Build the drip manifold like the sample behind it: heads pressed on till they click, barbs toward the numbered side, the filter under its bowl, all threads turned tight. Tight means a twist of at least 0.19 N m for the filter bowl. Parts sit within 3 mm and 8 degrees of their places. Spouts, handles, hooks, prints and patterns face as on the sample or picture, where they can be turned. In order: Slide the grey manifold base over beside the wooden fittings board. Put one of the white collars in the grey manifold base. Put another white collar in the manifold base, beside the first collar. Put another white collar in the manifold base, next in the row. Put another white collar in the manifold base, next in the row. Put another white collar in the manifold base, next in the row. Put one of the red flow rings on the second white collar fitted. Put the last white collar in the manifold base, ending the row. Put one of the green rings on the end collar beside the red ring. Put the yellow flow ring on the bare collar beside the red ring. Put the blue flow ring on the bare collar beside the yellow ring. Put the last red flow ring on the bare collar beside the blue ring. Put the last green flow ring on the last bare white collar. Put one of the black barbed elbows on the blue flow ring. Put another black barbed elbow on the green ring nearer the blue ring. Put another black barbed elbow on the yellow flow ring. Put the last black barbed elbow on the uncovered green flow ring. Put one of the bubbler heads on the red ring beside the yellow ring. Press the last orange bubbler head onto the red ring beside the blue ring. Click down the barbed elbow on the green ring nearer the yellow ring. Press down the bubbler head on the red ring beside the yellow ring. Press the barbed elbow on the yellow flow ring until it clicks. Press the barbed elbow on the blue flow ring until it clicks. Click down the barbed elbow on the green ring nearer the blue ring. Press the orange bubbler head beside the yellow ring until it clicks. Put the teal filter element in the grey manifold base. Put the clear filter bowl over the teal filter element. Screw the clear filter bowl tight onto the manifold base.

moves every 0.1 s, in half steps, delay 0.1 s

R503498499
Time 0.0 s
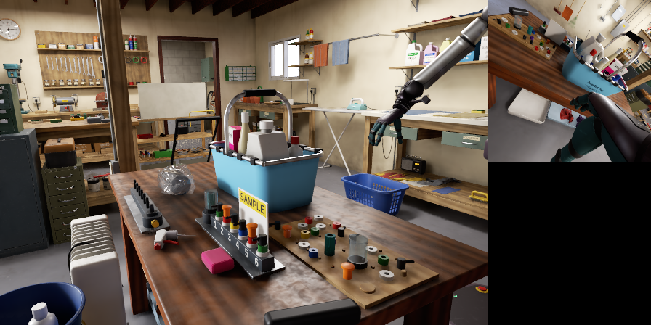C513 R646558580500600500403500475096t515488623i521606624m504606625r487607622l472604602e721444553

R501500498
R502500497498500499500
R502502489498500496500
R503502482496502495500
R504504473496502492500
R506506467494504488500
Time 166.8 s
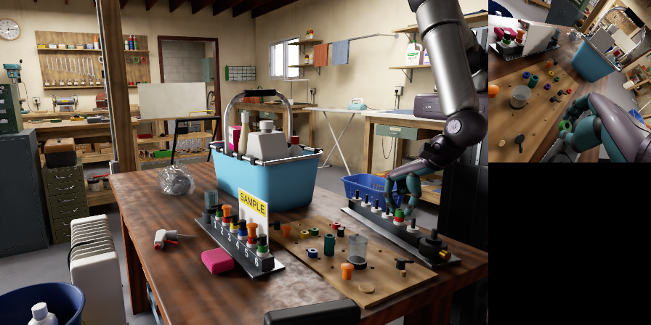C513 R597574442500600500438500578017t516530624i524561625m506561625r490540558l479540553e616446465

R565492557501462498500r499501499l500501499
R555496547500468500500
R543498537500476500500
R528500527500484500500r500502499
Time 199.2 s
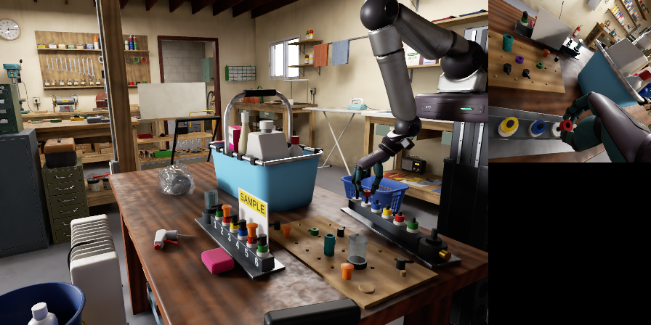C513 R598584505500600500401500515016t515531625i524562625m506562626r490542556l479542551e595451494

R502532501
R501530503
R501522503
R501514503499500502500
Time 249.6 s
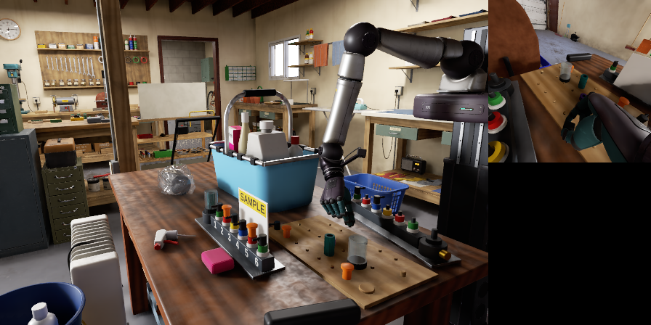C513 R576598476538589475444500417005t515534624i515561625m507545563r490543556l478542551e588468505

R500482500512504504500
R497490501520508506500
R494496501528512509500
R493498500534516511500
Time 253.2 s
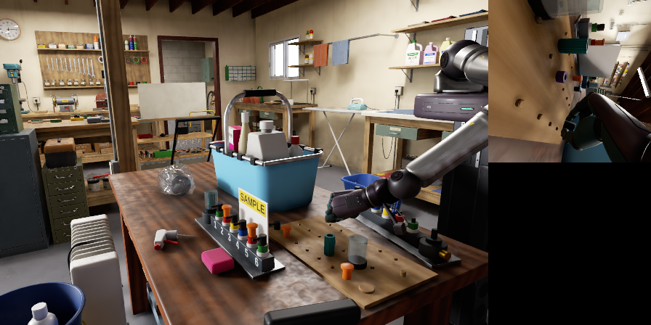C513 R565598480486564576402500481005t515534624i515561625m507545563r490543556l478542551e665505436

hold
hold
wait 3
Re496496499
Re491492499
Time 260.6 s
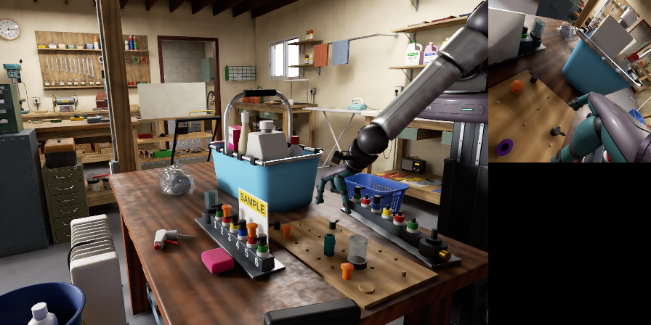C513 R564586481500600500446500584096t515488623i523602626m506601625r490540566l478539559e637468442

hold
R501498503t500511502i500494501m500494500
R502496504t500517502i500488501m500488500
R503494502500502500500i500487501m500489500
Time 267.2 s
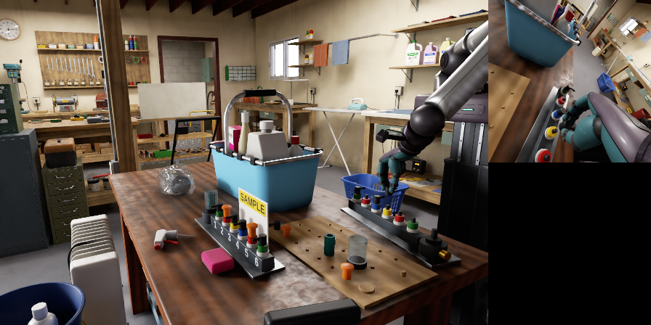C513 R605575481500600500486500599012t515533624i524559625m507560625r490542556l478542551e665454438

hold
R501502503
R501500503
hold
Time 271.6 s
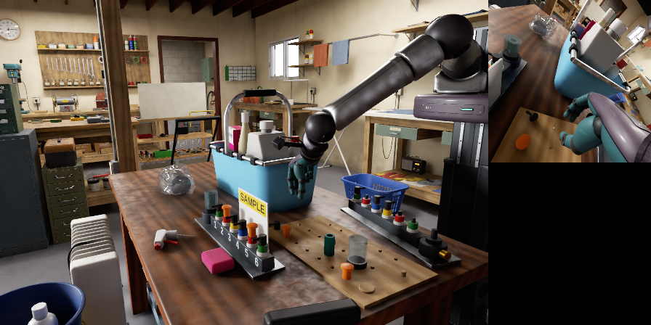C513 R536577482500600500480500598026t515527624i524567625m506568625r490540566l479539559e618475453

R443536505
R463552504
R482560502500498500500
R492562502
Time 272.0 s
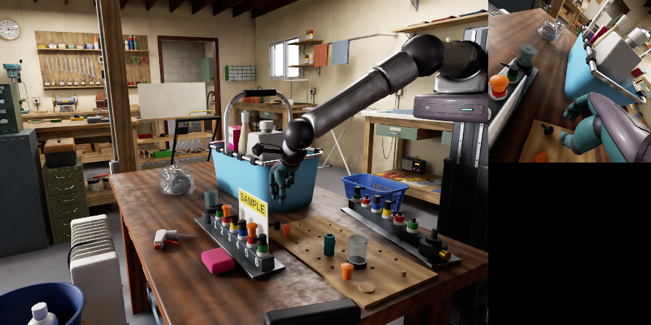C513 R524582483500600500478500598026t515527624i524567625m506568625r490540566l479539559e609485460

R499554502
R501542503
R502526501
hold
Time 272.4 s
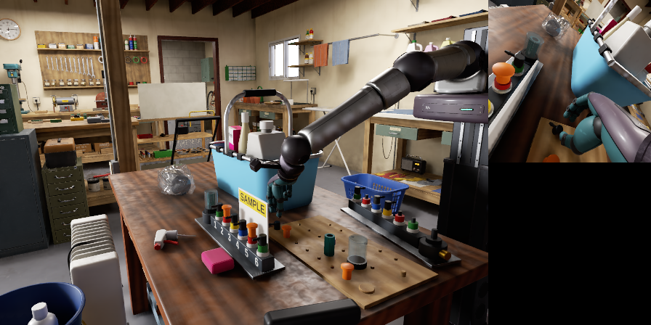C513 R523591483500600501478500597026t515527624i524567625m506568625r490540566l479539559e607493464

R501504503
hold
hold
hold
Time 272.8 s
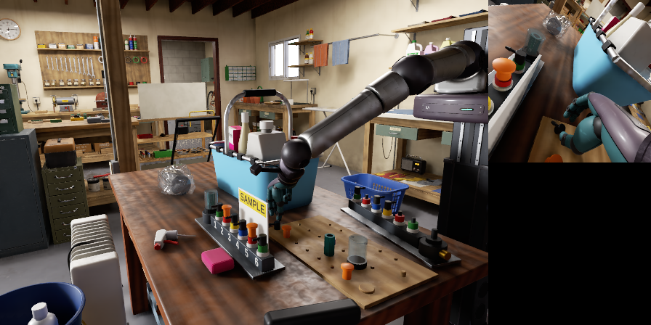C513 R523594483500600500478500597026t515527624i524567625m506568625r490540566l479539559e607495464

R503506499
R503512499500498500500
R503522499500496500500
R503526499
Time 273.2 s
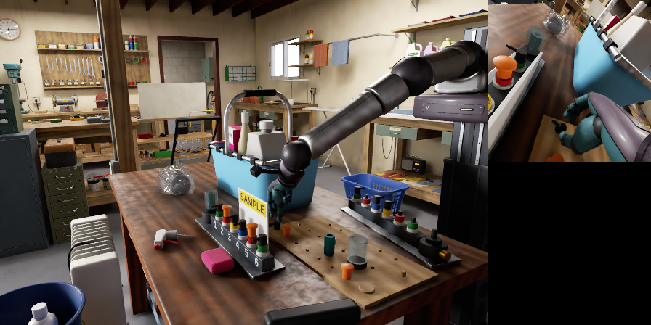C513 R523595482500600500477500597026t515527624i524567625m506568625r490540566l479539559e607496464

R503524499
R502518501
R501512503
hold
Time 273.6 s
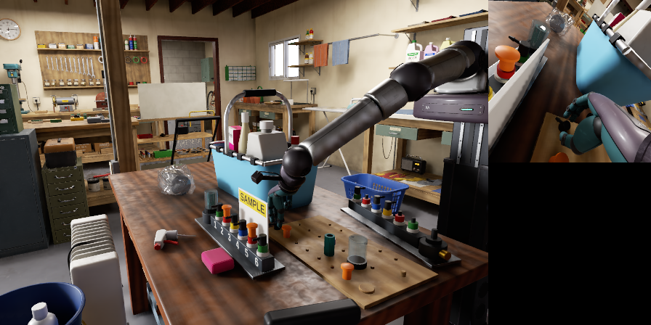C513 R523599482500600501476500597026t515527624i524567625m506568625r490540566l479539559e606499465

hold
hold
Rt500504500i499496500m500495500
R502500501
Rt500504500i500496500m500495500
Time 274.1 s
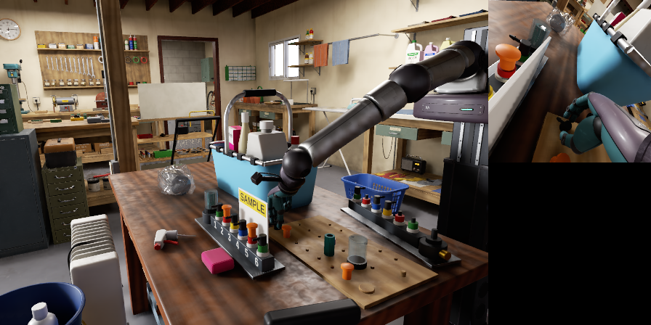C513 R523600482500600500476500597022t515529624i524565625m506565625r490540566l479539559e606500466

Rt500503500i500496500m500495500
Rt500503500i500496500m500495500
Rt500501500i500496500
Rt500498500i500496500m500500499
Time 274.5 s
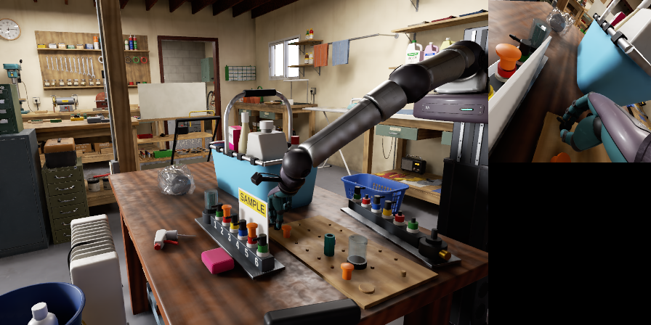C513 R523600482500600500476500597014t515531624i524560625m507560626r490540566l479539559e606500466

Rt500502500i499500500m500498499
R501496503t500507498i499500499m500496498r500500499
R502488504t501510497i500499499m500495498r500500497l500500497
R503466502t500509498i500497499
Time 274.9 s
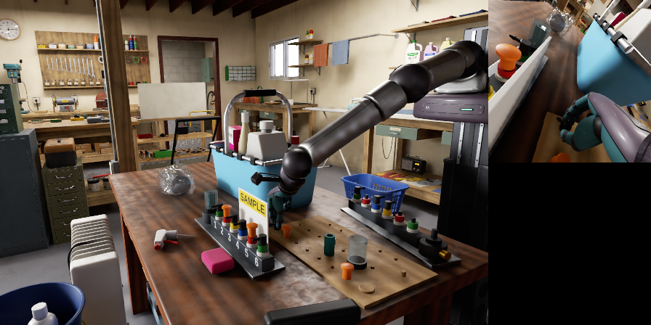C513 R523600482500600500476500597013t515532624i523560625m507560625r490540565l479539559e606500466

R504444501499496502500t500507498r500500497
R509420497499490502500r500500497l501501498
R517406497500484500500t500508498l501501498
R528402495500474500500r500500497l501501498
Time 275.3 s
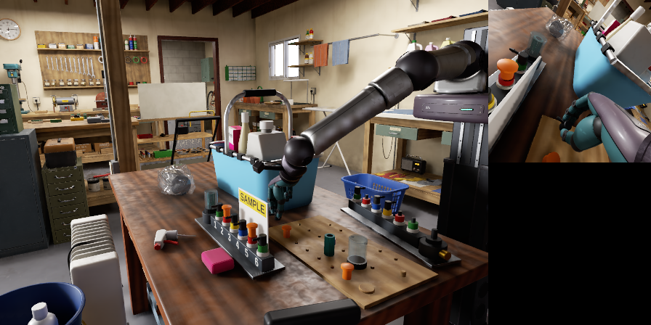C513 R523592482500600500474500597013t516532624i524560625m507560625r490540562l479540556e608492462

R537408492500464500500t500509498i499496499m499494498l500500498
R546424490500456500500t500510497r500501497l500500498
R550442488501452498500l500500498
R550462488501452498500r500501498l500501498
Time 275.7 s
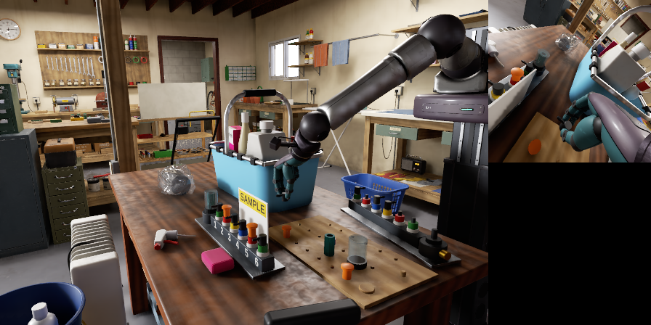C513 R530575480500600500453500588012t516533624i523559625m506559625r490541558l479541553e616474454

R548478490501452498500t500510497i499495498r500501498
R548490490500452500500
R550496488500450500500
R550498488500450500500
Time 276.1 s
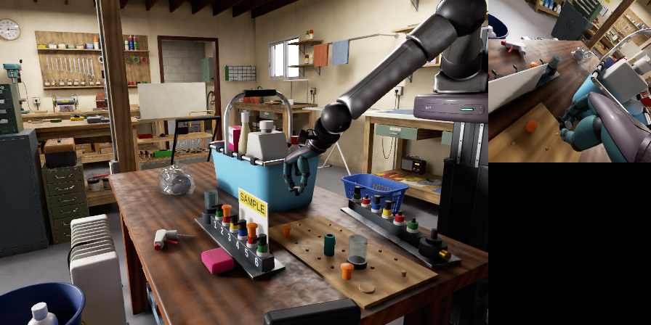C513 R538572478500600500430500571012t516533624i523559625m506559625r490542556l478542551e624462450

R548498487500450500500t499509498i500496499r499501500
R547498489500452500500t499508498i500497499m500495498
R550498488500450500500t499507498m500496498
R550498488498450499500
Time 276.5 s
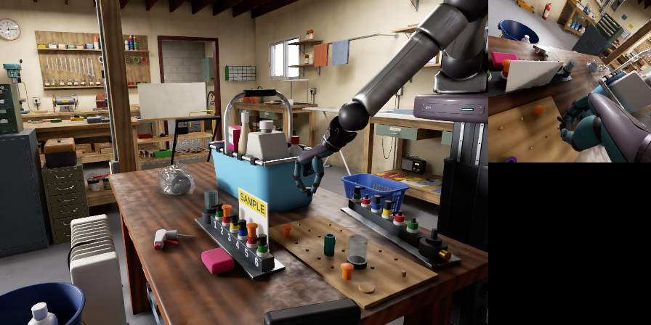C513 R546571476500600501412500547012t515532624i524559625m506559626r490543556l478542551e628455450

R550500488497450501500
R548500490497452501500t500507498i499498500
R548500490500452500500
R548498487500452500500
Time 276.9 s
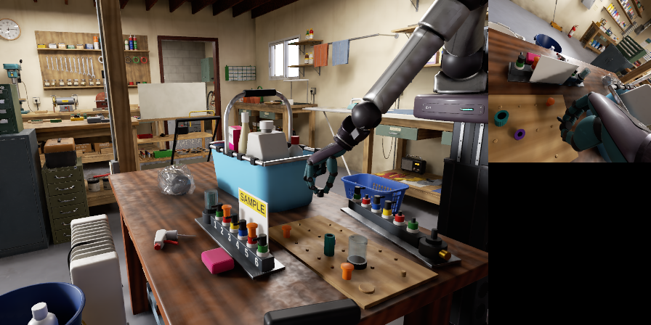C513 R554572473500600500402500520012t515532624i524559625m506560625r490543556l478542551e629448453

R548498490500450500500
R548498490498450499500
R548498490498450499500
R548500487498450499500t500508498i500497499e492488512
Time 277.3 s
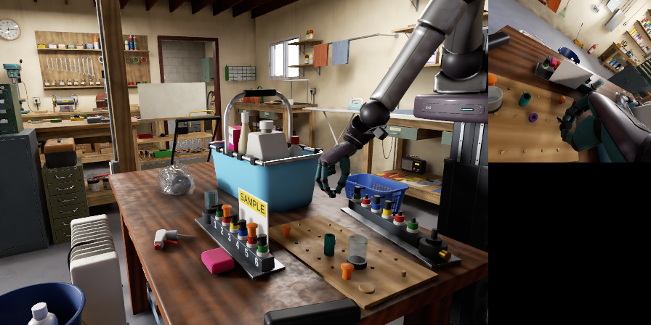C513 R562571471500600500400500490012t515532624i523559625m506560625r490543556l478542551e628444456

R548500487500452500500e495494507
R550500488500452500500e493498507
R548500490498452499500i499497499e492496509
R548498490498450499500e492496509
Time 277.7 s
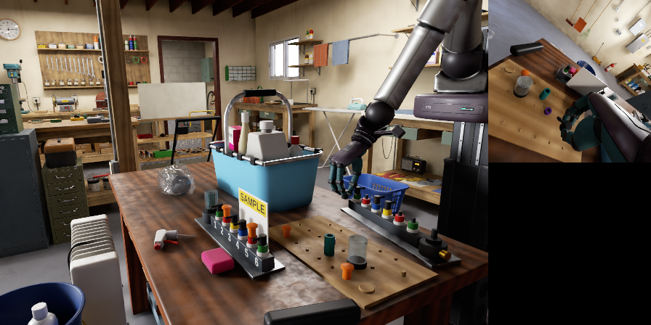C513 R571572468500600501408500462012t515532624i524559625m506560625r490543556l478542551e627442458

R548498490498450499500
R548498490500450500500
R548500490500450500500t501509497i500496498m500495498
R547500489498450499500
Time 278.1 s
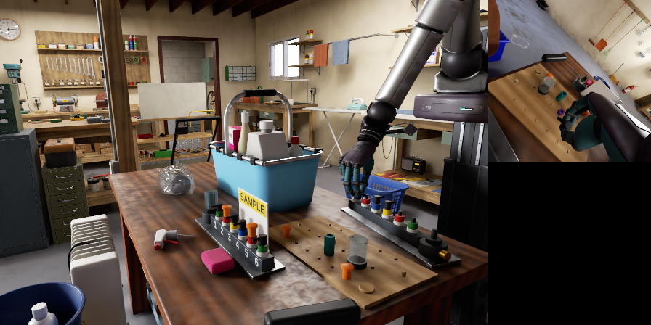C513 R578571466500600500420500439012t515532624i523559625m506560625r490543556l478542551e626442459

R548500490498452499500t500507498i500497499m500496499
R548498490498452499500
R550498488500452500500e502502497
R548498487500450500500i499497499m500495498e505506493
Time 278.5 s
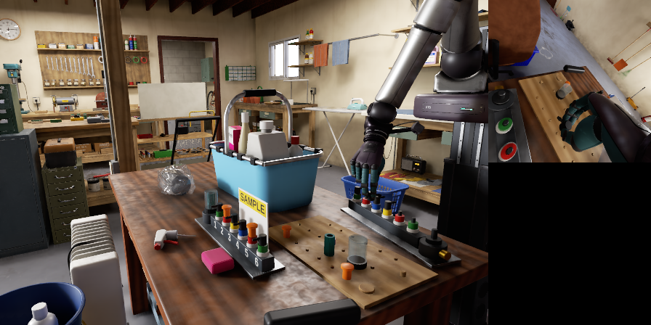C513 R587572464500600500444500417012t515533624i524559625m506560626r490543556l478542551e625442459

R548500487500450500500e506506492
R548500490498450499500e503506492
R548500490498450499500
R548498490498450499500
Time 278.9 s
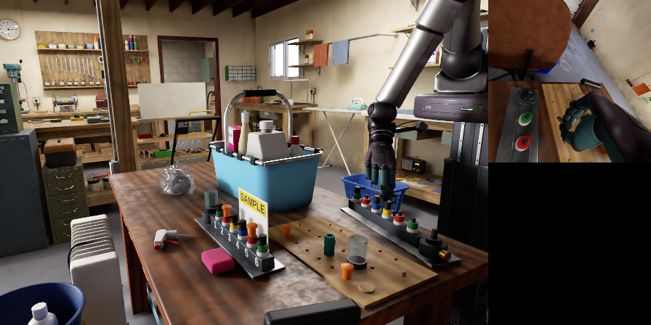C513 R595572461500600500471500404012t515532624i524559625m507560626r490543556l478542551e626442458

R548498487500452500500
R548498487500452500500
R547498489500452500500
R546498490498454499500
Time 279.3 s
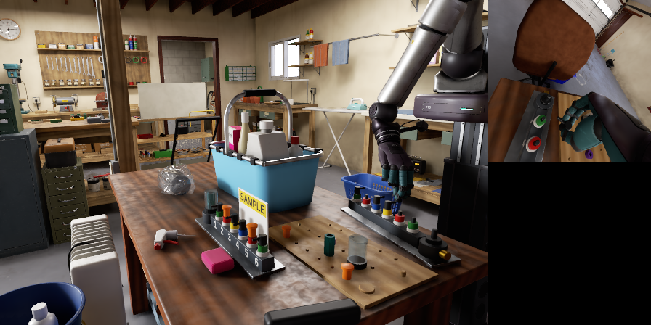C513 R603572459499600500500500400012t515532624i524559625m507560626r490543556l478542551e628443457

R543500491499456497500
R536500493501462498500e517506485
R529498493500470500500
R519498496500480500500
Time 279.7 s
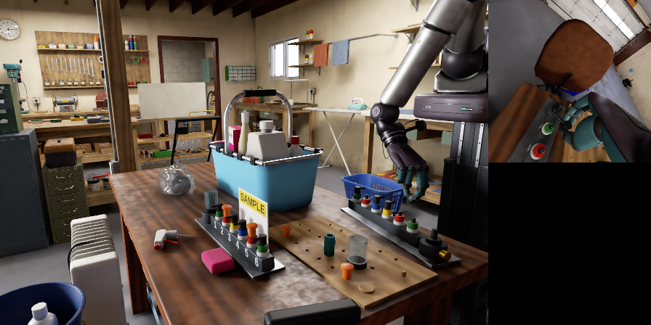C513 R610572457500600500525500403012t515532624i524559625m507560626r490543556l478542551e630443455

R513500499500486500500
R507506500
R504512501
R503518502
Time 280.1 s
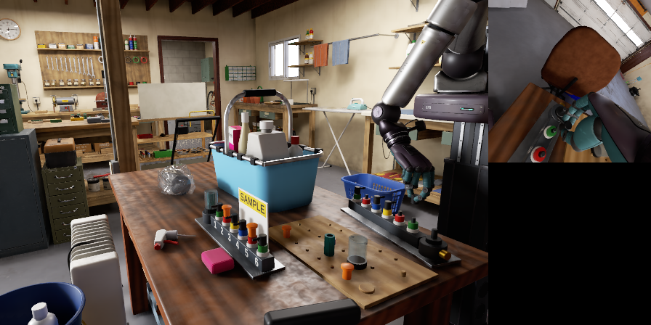C513 R612572456500600500533500405012t515532624i524559625m507560626r490543556l478542551e632444454

R501522503
R501518503
R501512503
hold
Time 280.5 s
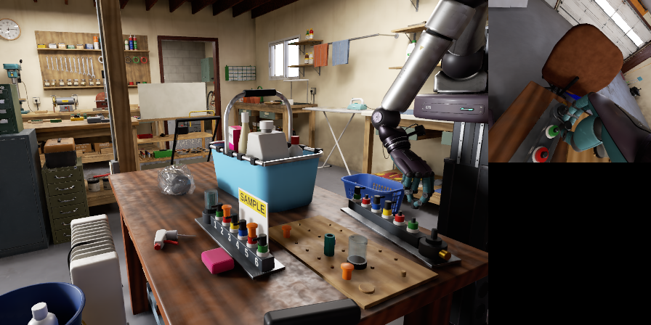C513 R612575456500600500532500405012t515532624i524559625m507560626r490543556l478542551e630447453

hold
hold
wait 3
R501510503494502501500
R501520503491504503500
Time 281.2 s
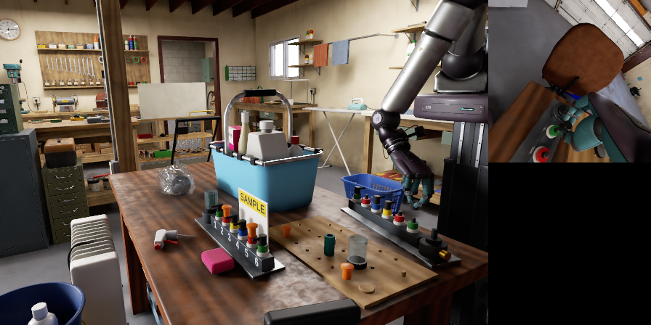C513 R612576456500600500532500405012t515532624i524559625m507560626r490543556l478542551e630447453

R501528503491506503500
R499528504493504503500t501507498
R502524504496502502500
R502522504
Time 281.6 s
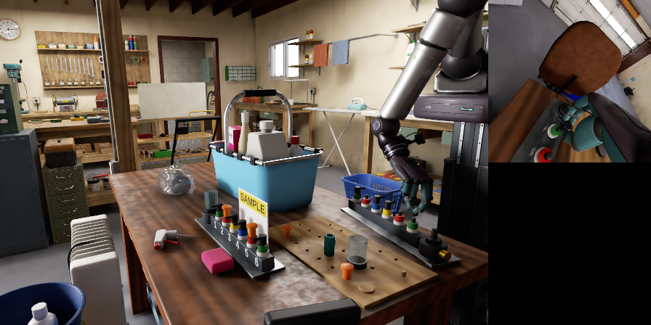C513 R612581456498600496530496405012t515532624i524559625m507560626r490543556l478542551e626452453

R501520503
R501518503
hold
hold
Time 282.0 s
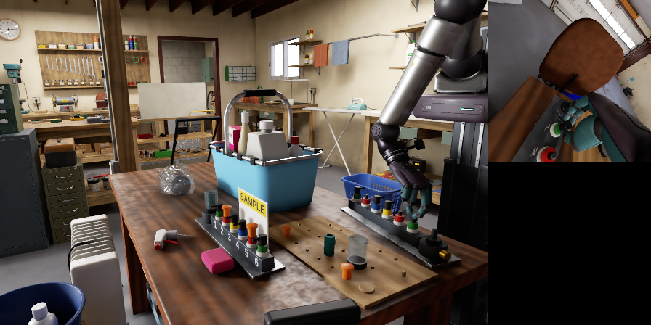C513 R612584456498600495530496405012t516532624i524559625m507560626r490543556l478542551e624455453

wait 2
R501500503500496500500
R501500503500492500500
R501500503500488500500
R501498503500488500500
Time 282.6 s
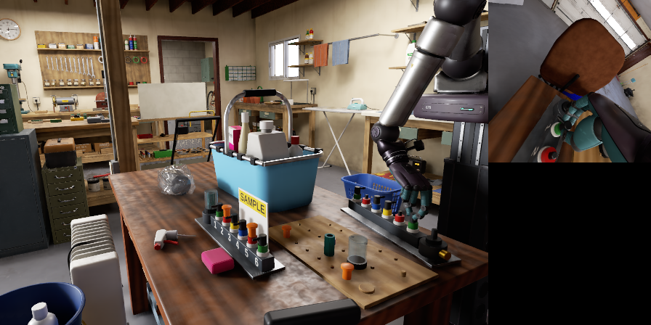C513 R612585456498600495532496405012t516532624i524559625m507560626r490543556l478542551e624456453

hold
hold
hold
R501500503t500505499i499498500m500497499
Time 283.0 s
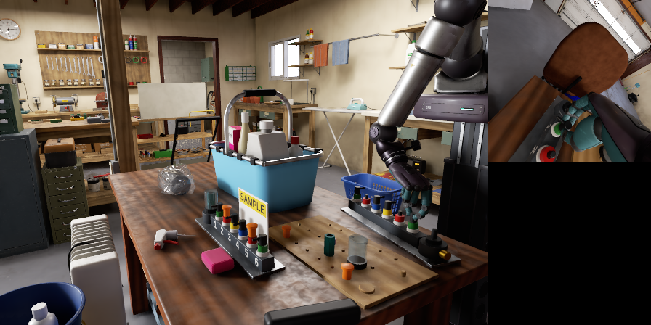C513 R612585456498600495537496407012t516532624i524559625m507560626r490543556l478542551e624456452

Rt500502500i500499500m500499500
R501502503t500499500i500501500m500501500
R501500503t500497500i500503500m500503500
R502494501t500495500i500505500m500505500
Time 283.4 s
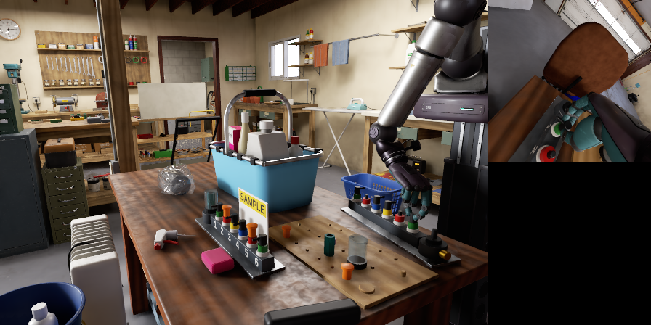C513 R612585456498600495537496407014t516531624i524560625m507561626r490543556l478542551e624456452

R502486501t500490500i500511500m500513499r500499502l500500503e509492497
R500470500t500493500m500510499r500498506l500499503
R496458499m500505500r500498506l501498506
R484458491500502500500r500500502l500499503
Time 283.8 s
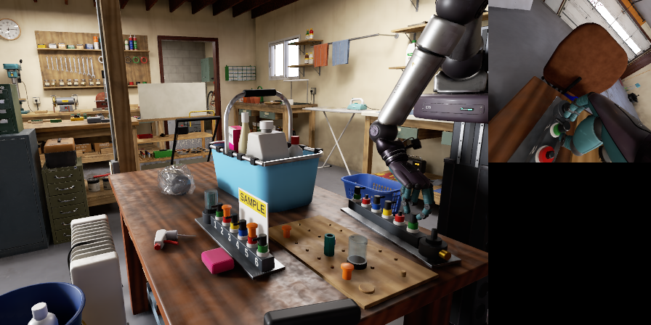C513 R612583456498600495537496407033t515523624i524570625m507572625r490541559l478541553e625455452

R469466478501504498500r500500502l500500503
R444478461504508498500r500500502l500500502
R421488445504510498500
R401494432506512499500r500500502e499514494
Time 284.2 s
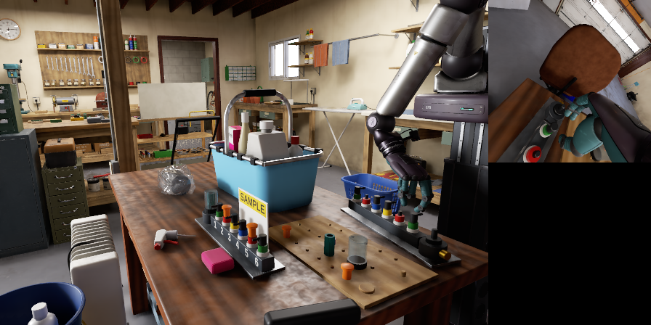C513 R608577453499600496535497406035t515522624i524572625m507572626r490541563l478540557e627450453

R391498425507514497500r500500502l501500501
R386498419506516499500
R385498420503516499500
R385498420500516500500l500499501
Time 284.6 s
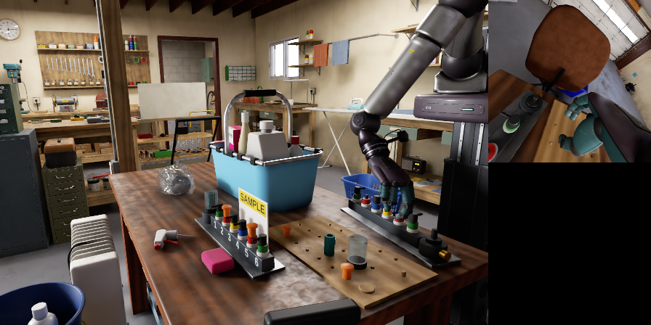C513 R590577440500600500527500404035t515522624i524572625m507572626r490541565l479540559e626453453

R386498422499516502500
R391498425499516502500
R400498431499514502500
R414502441499512502500
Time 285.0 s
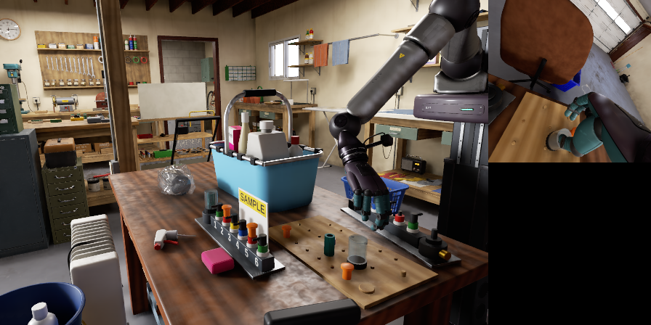C513 R572577428501600501519500402035t515522624i524572625m507572626r490540566l478539560e621461453

R433510453499510502500
R451526469499508502500
R469542481
R484554491
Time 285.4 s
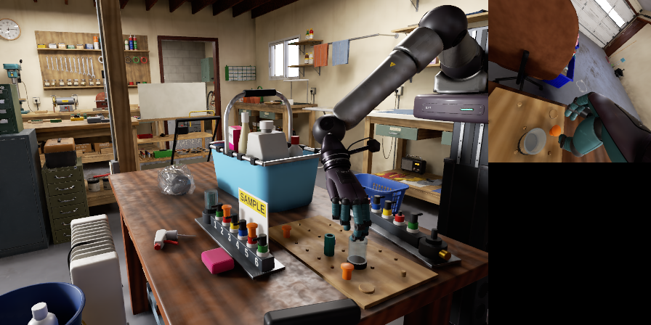C513 R557578417500600501512501401035t515522624i524572625m507572626r490540566l478539560e617470454

R494558498
R500552500
R502542501
R501526503
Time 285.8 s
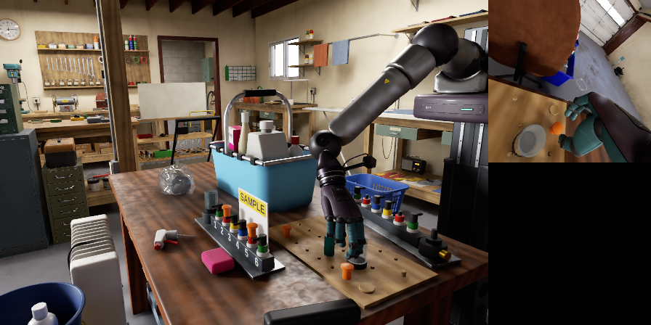C513 R555588416500600501511501401035t515522624i524572625m507572626r490540566l478539560e614479456

R501514503
hold
hold
hold
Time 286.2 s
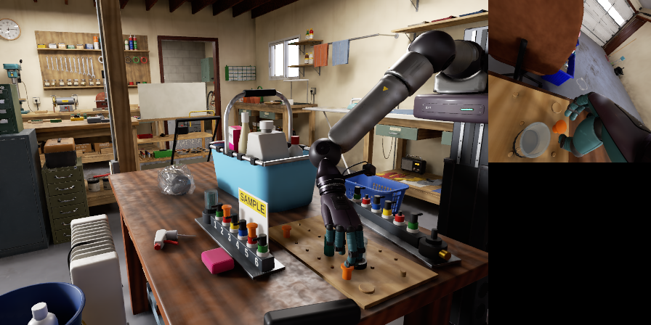C513 R555592415500600500511500401035t515522624i524572625m507572626r490540566l478539560e613482456

R503508502
R505520503
R505532503
R503536502
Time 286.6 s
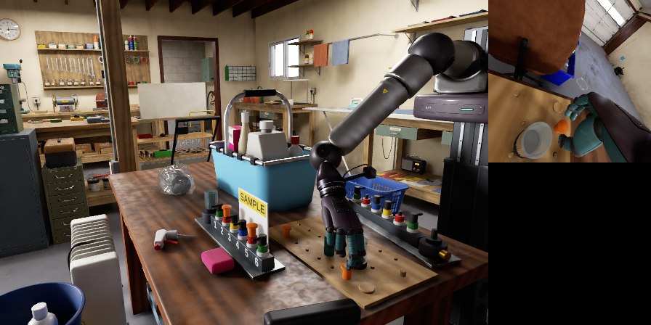C513 R555593415500600500511500401035t515522624i524572625m507572626r490540566l478539560e613483456

R503534502
R503528502
hold
hold
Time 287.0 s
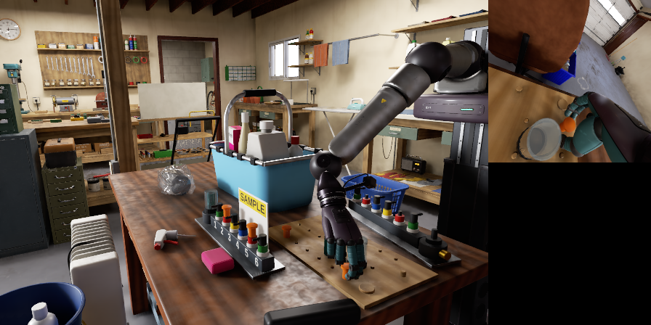C513 R556600416500600500511500401035t515522624i524572625m507572626r490540566l478539560e612488457

R501500503
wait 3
R500500500t500505500i500495500m500494499
R501500498
Ri500495500m500494500
